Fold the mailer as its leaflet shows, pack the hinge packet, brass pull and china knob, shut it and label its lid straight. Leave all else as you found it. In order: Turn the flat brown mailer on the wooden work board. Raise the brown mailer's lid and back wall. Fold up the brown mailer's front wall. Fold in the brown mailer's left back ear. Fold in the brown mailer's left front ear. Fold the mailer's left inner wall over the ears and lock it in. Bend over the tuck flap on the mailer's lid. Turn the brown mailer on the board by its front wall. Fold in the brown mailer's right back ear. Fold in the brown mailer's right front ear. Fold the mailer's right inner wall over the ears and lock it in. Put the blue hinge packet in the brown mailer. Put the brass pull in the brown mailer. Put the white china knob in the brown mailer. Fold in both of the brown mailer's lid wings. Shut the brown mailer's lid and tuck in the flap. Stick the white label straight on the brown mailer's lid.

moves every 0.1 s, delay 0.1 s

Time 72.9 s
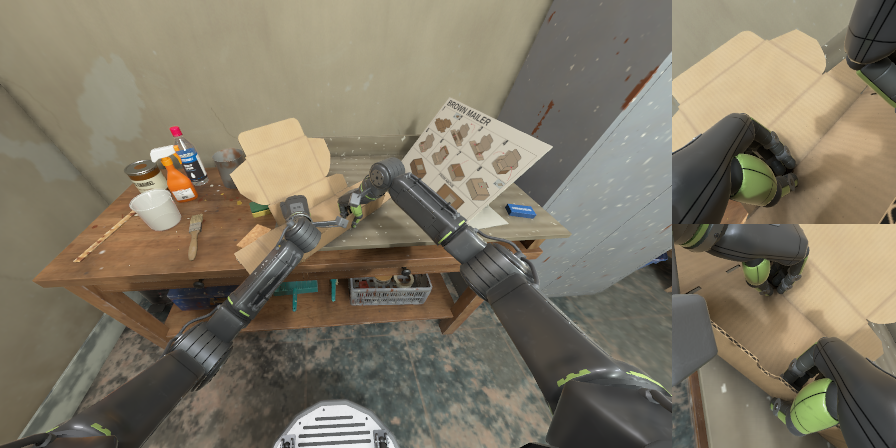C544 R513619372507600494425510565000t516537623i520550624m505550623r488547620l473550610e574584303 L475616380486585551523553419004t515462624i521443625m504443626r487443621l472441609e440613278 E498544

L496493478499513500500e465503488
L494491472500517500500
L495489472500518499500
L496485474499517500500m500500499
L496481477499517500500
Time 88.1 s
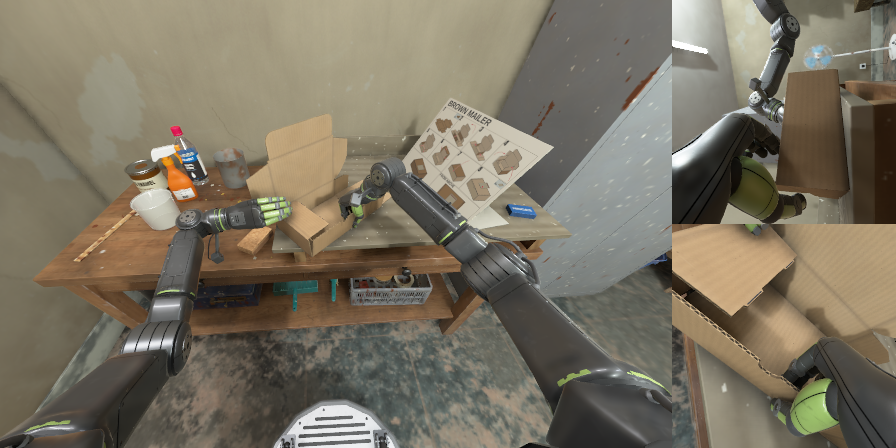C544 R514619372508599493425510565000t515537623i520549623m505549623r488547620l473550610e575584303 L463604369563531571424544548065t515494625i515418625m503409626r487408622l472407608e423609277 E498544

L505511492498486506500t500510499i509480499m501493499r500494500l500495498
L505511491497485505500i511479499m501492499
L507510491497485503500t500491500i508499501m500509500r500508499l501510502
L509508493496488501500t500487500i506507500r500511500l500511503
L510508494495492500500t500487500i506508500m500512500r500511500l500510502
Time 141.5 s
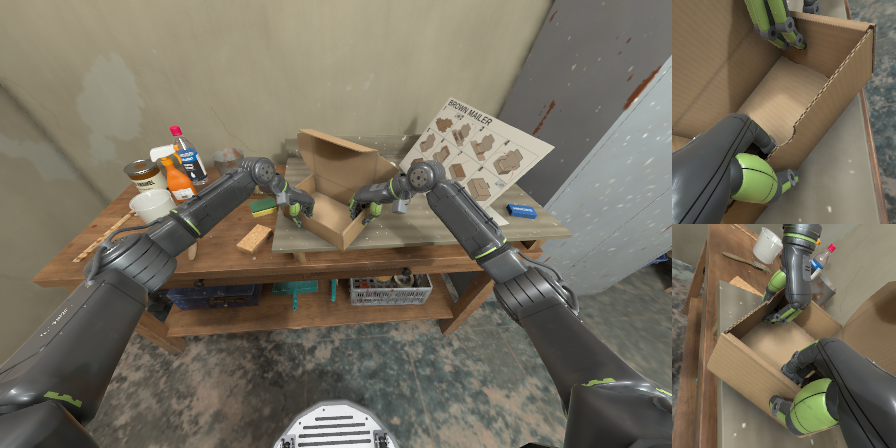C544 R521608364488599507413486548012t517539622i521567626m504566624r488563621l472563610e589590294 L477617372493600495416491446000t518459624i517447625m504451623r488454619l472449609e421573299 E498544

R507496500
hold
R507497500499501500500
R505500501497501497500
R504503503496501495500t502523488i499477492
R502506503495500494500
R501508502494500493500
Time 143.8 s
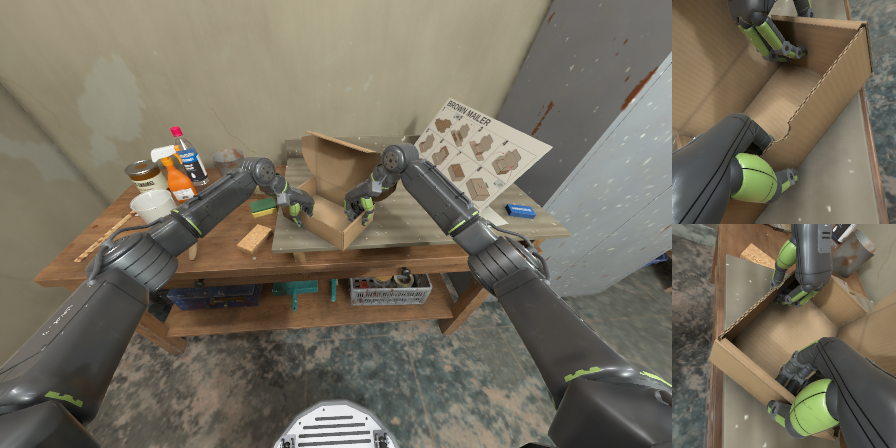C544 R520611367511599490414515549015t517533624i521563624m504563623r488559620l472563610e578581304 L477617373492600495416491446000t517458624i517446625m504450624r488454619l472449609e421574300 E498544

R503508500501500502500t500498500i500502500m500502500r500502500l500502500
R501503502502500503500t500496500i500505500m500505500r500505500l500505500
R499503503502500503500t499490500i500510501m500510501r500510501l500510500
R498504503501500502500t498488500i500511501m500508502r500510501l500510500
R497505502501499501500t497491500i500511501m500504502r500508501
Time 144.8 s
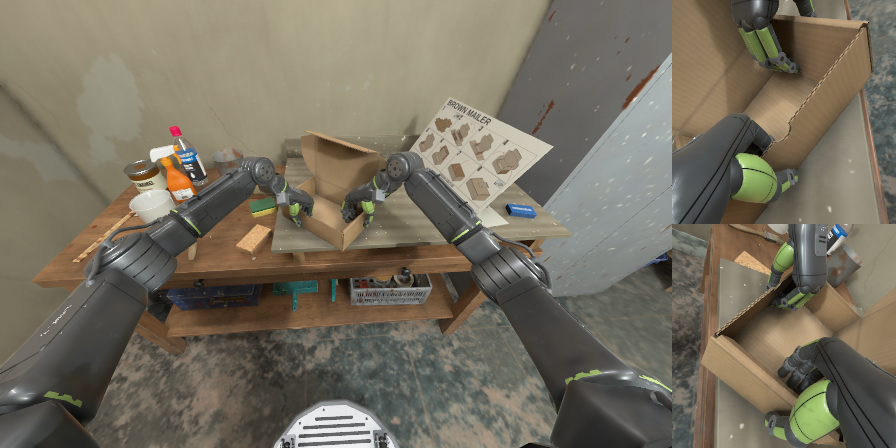C544 R518614368503600496413505549038t515521624i521576626m504572625r488572621l472575610e579585301 L476617372492600495416490446000t518458624i517447625m504450623r488454619l472449609e421573299 E498544

R500507500501500501500i500499499m500501500
R501503499502500503500t500501500r500496500l500496500
R502501499502500503500t501513497i500493499m500495499r500497500l500496500
R501500499502500503500t502527491i499484497m500491497
R501499499503500504500t504536485i499479494m500488496
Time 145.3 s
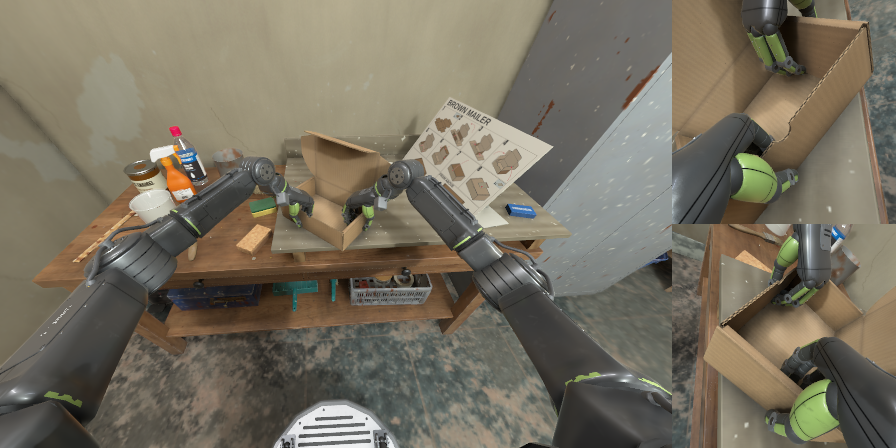C544 R518617368500600498413501550029t515526624i521571625m504570625r487567621l472570610e581588298 L476617372492600495416490446000t518459624i517447625m504450623r488454619l472449609e421573299 E498544

R501498499504500506500t504532486i499483495m500492497
R500498499505499506500t504532486i500481494m500491498r500497500l500497500e512506492
R500497499505499506500t504528488i500481494l500496500
R499496499504500506500t504527488i499482494m500492498r500496500l500495500
R498495499504500506500t505526489i499483495m500493499r500495500l500495500
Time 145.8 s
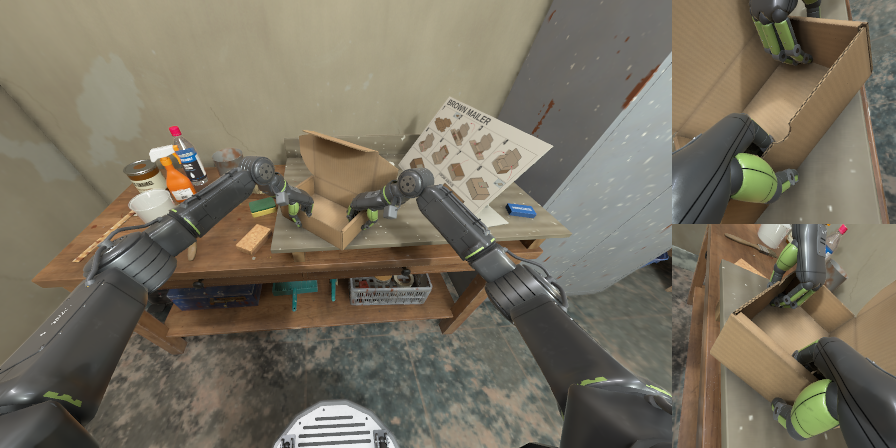C544 R520617366490599505414489549006t515539621i521560623m504560622r487564621l472565610e587591294 L476617372492600495417490446000t518459624i517447625m504450623r488454619l472449609e420573299 E498544

R498496499504500505500i499485495
R498497499503500504500t505525489i499483494m501493499r500496500l500496500
R498497499502499503500t505526488i499481492m501491497r500496500l500496500
R499497499502499502500i499480492m501490496r500496500
R499498499501500502500t506527487i500479491m500489495l500497500
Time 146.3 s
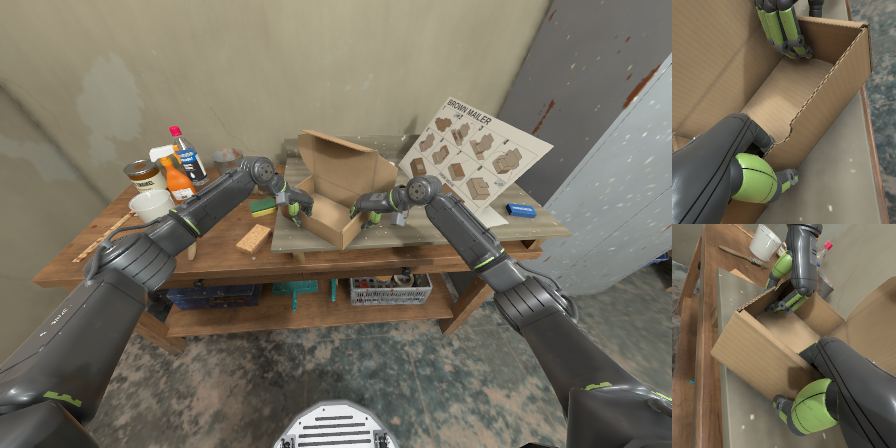C544 R521616366484598511415480548003t514541621i521560625m504559624r487558622l472559610e590594291 L476617372492600495417491446000t518459624i517447624m504450623r488454619l472449609e420573299 E498544

Ri499478491r501495498
hold
Rm501489495r501495498l500497499
R498497500
hold
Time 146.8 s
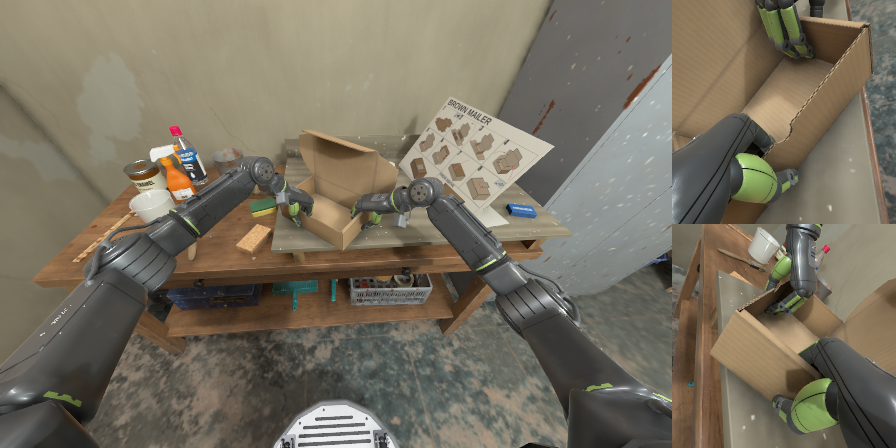C544 R521616366482598511415479548003t515540622i521559625m504558624r488556621l472557609e590594290 L476617372492600495417491446000t518459624i517447624m504450623r488454619l472449609e420573299 E498544

R499498500500500499500
R498500501496500495500
R497502502493500491500m500488494l501499500
R497504502491501489500
R497505502491501488500
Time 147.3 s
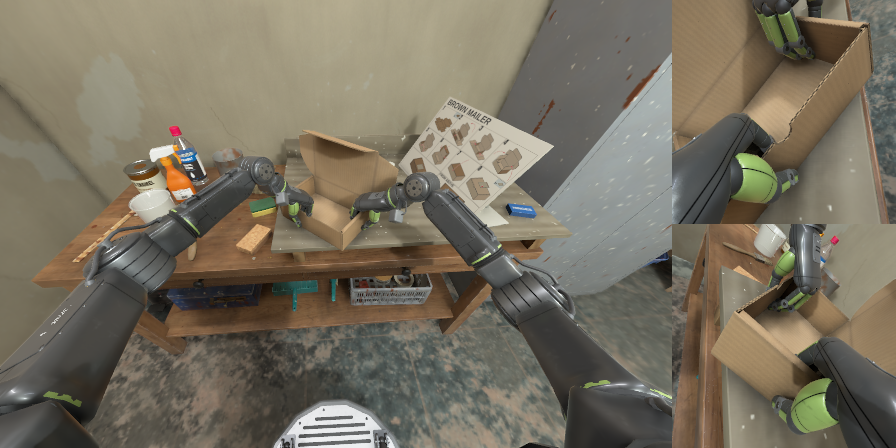C544 R521617366491600504413490549003t515540622i521559625m504557624r488556621l472555609e586590295 L476617372492600495417490446000t518459624i517447624m504450623r488454619l472449609e420573299 E498544

R498508501491500488500
R498512501491500489500
R500512500494500492500t506530485r500499500
R501512499
hold
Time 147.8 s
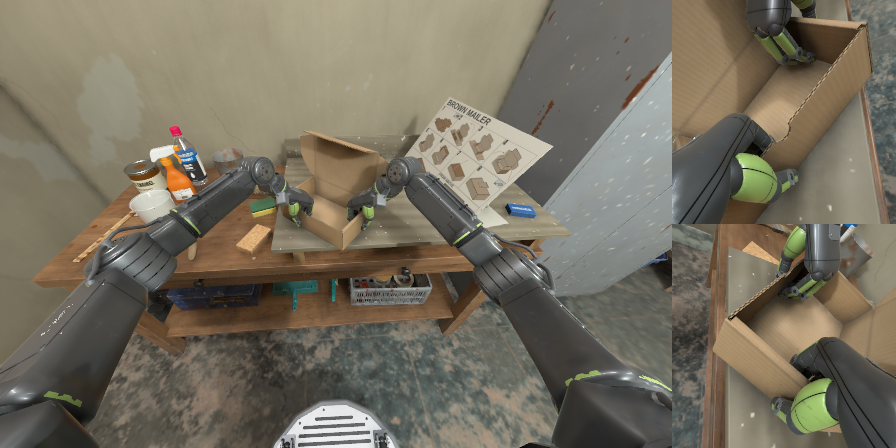C544 R520617366507599492413510549003t515538623i521557624m503556623r488554621l473555609e580584301 L476617372492600495417491446000t518459624i517447624m504450623r488454619l472449609e421573300 E498544

Rt505532482i499482492m501493497r500496499
hold
Rt504525489i500486495m501495498r500497499
R501510500t502509497i501495498m500498499r501500500
R501509500t501499500i501501500m500501500r500502500l500501500
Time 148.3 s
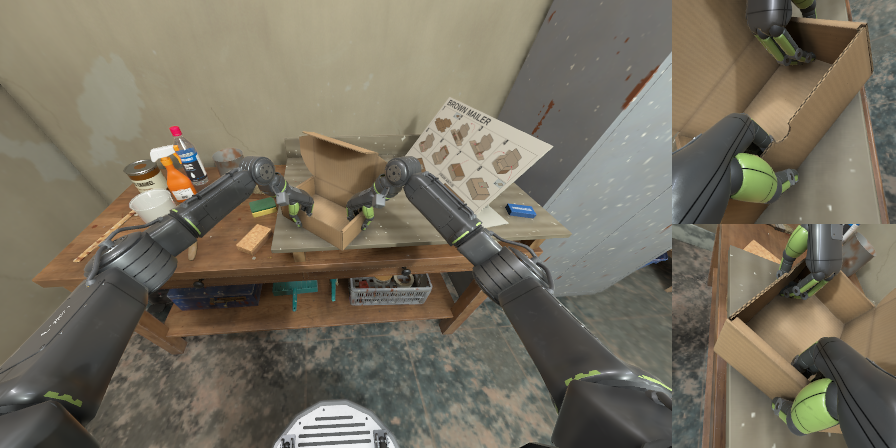C544 R520617366508599492413510549004t514538623i520558624m504556623r487554621l473555609e580584301 L476617372492600495417490446000t518459624i517447624m504450623r488454619l472449609e421573300 E498544

R500506500t500497500i501503500m499503500r500504500l500504500
R500501500t500496500i501505500m499505500r500505500l500506500
R500486501t501491501i501509501m500509502r500509500l500508500
R500470501i501509501r500509500l500508500
R499463500i501504501l500508500
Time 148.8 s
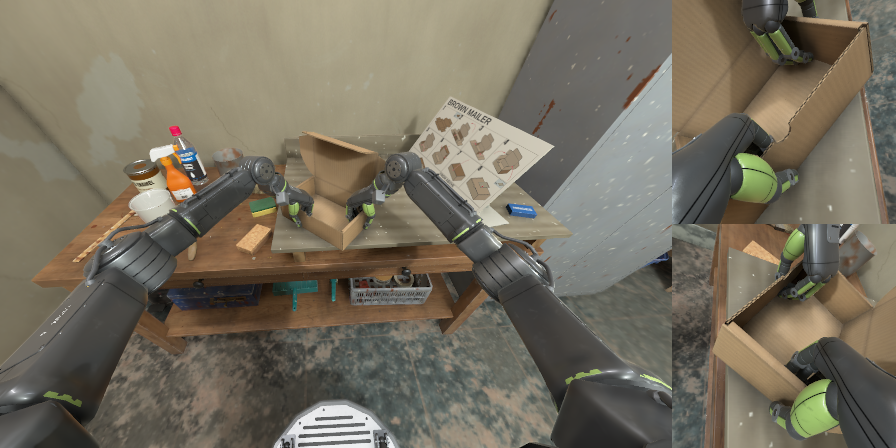C544 R520611366508599491413512549021t515529624i521567625m503565625r488563621l473564609e579581302 L476617372492600495417490446000t518459624i517447624m504450623r488454619l472449609e421573299 E498544

R499463500500501500500t500493501i500505501m501507501r500508500l500509500
R501463498500501501500t500483500i500515500m500516500r500516501l499519500
R504467494501503502500t500478501i500520500m500519501r500522501l499520500 L496516497
R513481482502508504500t500482500m500517500l500515499 L500505496498496502500
R522495470504512507500r500510499 L506494496498491502500
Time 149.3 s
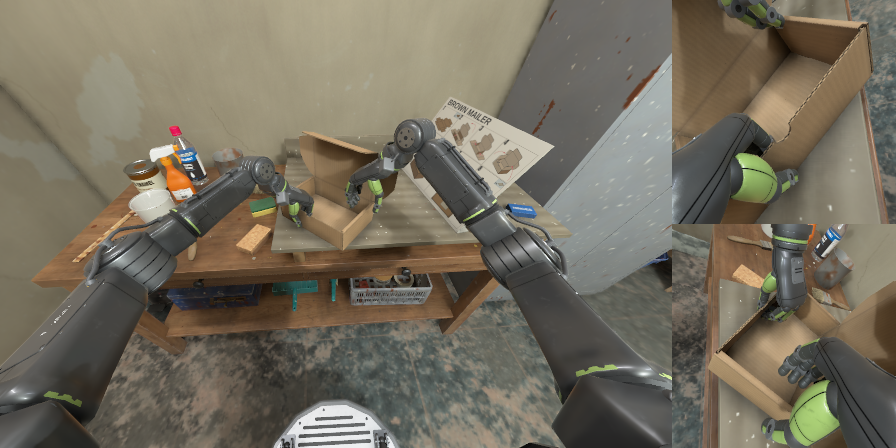C544 R523594362505600493416508554063t515507625i521587626m504585626r487587622l472588609e584577302 L477617371491599494418489444000t517458624i517446625m504450624r488454620l472449609e421573299 E498544

R529503465504515509500l500503499 L516492495499486501500e501494502
R533506465504515509500t500499500i500501500 L523493495501482501500
R535509467503516508500 L524497495501481501500
R536511471501516507500 L524499496500481501500
R538512476500516506500 L524499498500481500500t502469483i503520491m501506496
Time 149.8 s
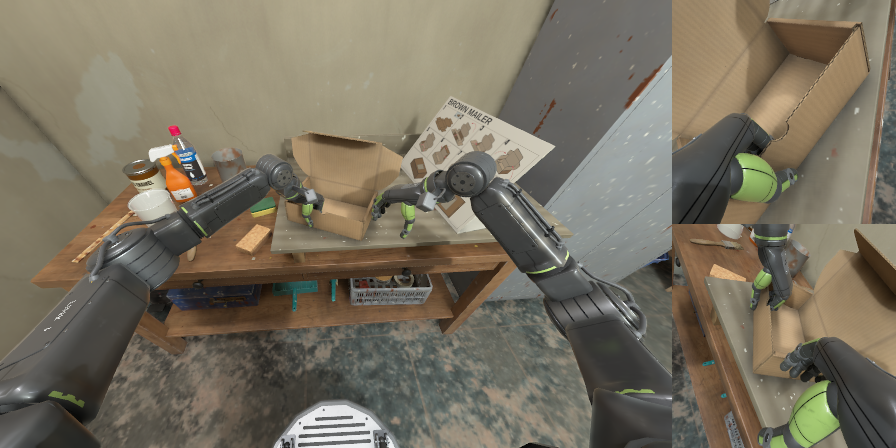C544 R540599345488599501436492577070t515504625i521589626m504589626r487590621l472591608e609588279 L487615369492599490439488422000t517458624i517445625m504449624r488454620l472449609e424572300 E498544

R541514478500516506500 L525499498500480500500
R543515479500517505500 L525499498500480500500
R545516480499517504500e534483448 L526499498500481500500
R545516482498517503500 L525499499500481500500
R543515483498517502500 L524499499500481500500
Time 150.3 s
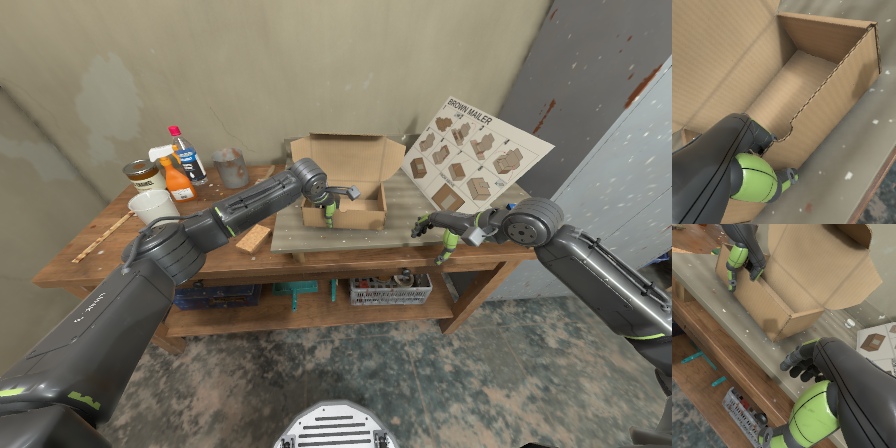C544 R564607335480598505465488593070t515504625i521589626m504589626r487590621l472591608e627581251 L501615369497599488472488405000t518458624i520445626m505449624r488453620l472449609e435571303 E498544

R534512486498514501500 L519500499500485500500
R525508490498510501500e513468479 L514500500500489500500
R521507492498509500500 L511499500500490500500
R520507491498509500500e507472486 L511499499500491500500t501475487i499517492m500506497
R520507490499508500500e502494483 L507499499500495500500t500490496i500507498m500502499r500501500
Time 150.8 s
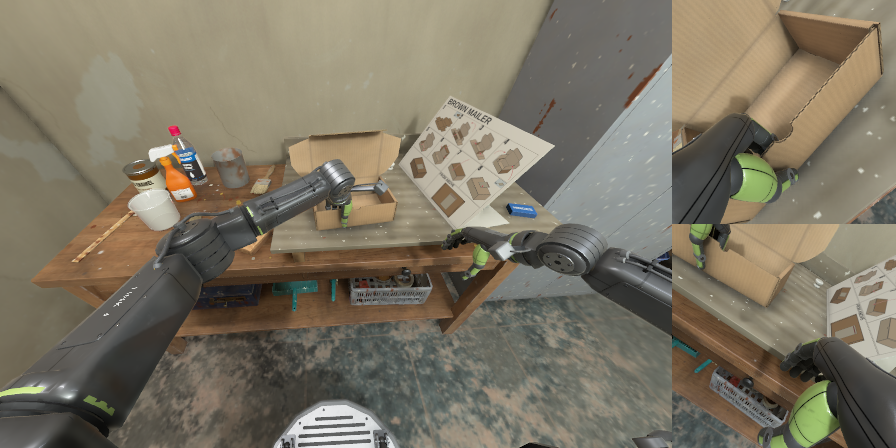C544 R580612329479598507487491599070t515504625i521589626m504589626r487590621l472591608e635564238 L510615369499599488494488401000t518458624i519445625m505449624r488453620l472449609e446570304 E498544

R523507489498509499500 L502499499500498500500t500501500i501499500m500499500r500499500l500499500
R526507488498511498500 Lt501503500i503497500m500497500r500496500l500497500
R529507486498513498500 L499487499t500504500i501495500m500495500r500494500l500494500e500490502
R534509482496515497500 L499469499t498508500i501492500m500491501r500488501l500487500
R536508479496517496500 L499457499t497508500i501494500r499488502l500490500
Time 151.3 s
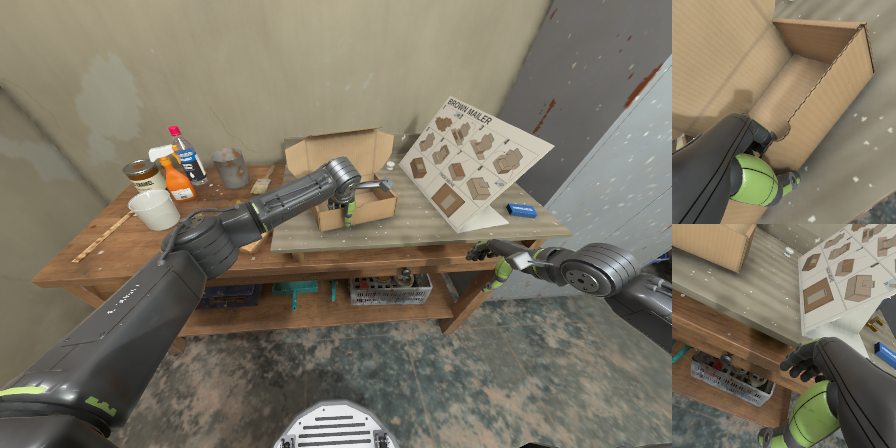C544 R596617322483598506509495599070t515504625i521589626m504589626r487590621l472591608e631577224 L511609369500599488496488401007t518464624i520440626m505443624r488447620l472443609e447566305 E498544

R535506477496517495500 L499456499t497503500i501500500m499497501r499494501l500495500
R533504475496517494500 L494459498500501500500t498511500i500491500m499489501r500490501l500488500
R530502474496517494500e492507479 L484464496501501499500i500492500r500490500l500490500
R527500473496516493500 L470477493502502498500m500491500r500490500l500491500
R525499472496516492500 L456493490502504497500
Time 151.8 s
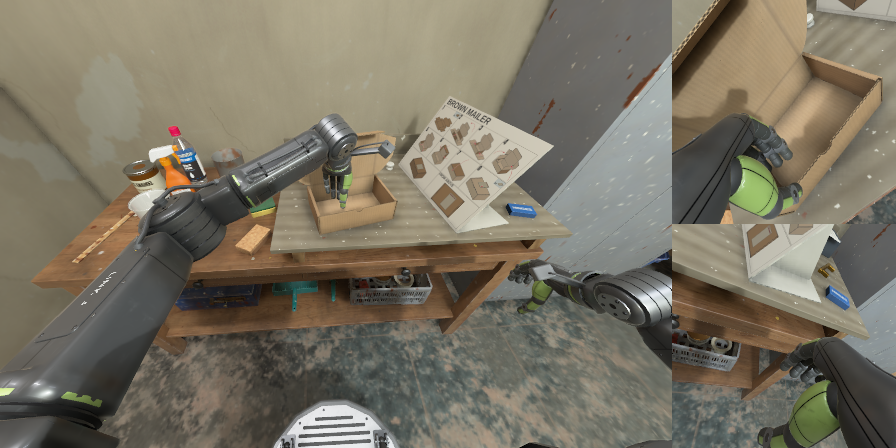C544 R614620309495600503540499592070t515504625i521589626m504589626r487590621l472591608e626584211 L504590368501599490494490401032t515477624i521430626m504430625r488431621l472427609e439559306 E498544

R517498479497512494500 L449503488502504497500e444511488
R506498490 L448504487503504497500r500499500
R500499498499501499500 L449504487502504497500
L450504488502504496500
L449504488502504496500
